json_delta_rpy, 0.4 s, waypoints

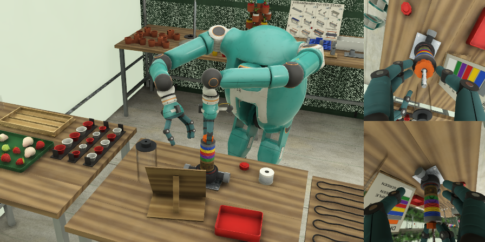R 583 -43 141, 14 50 -85, -98 21 -3, 76, tips 0 -48 146, 12 45 147, -12 45 146. L 588 88 201, 0 -1 -100, 81 59 0, 46, tips 0 32 145, 12 -31 147, -12 -31 147. Base. Camera 1661 782 975, -69 -53 -49, -61 79 1

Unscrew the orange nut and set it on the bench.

{"right": {"position": {"x": -4.8, "y": 40.8, "z": -10.8}, "rotation": {"roll": -3.1, "pitch": 2.2, "yaw": 4.1}, "grip": 0.58, "thumb": {"thumb_x": 0.0, "thumb_y": 2.8, "thumb_z": 0.0}, "index": {"index_x": 0.0, "index_y": -0.1, "index_z": 0.0}, "middle": {"middle_x": 0.0, "middle_y": -0.2, "middle_z": 0.2}}, "left": {"position": {"x": 0.6, "y": 0.2, "z": -0.2}, "rotation": {"roll": 0.3, "pitch": -0.1, "yaw": -54.8}, "grip": 0.37, "thumb": {"thumb_x": 0.0, "thumb_y": 1.2, "thumb_z": 0.0}, "index": {"index_x": 0.0, "index_y": -0.2, "index_z": -0.1}, "middle": {"middle_x": 0.0, "middle_y": -0.2, "middle_z": -0.1}}, "base": {"forward": 0.0, "left": 0.1, "turn_left": 0.0}}
